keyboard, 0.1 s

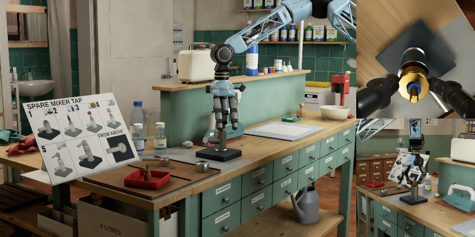R 178 335 1857, 1 100 -1, 16 -1 -99, 34, tips 0 -33 175, 30 95 176, 0 25 177, -30 95 176. Camera 482, 0 17 99, 100 0 0

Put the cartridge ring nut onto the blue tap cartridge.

> e10 x15
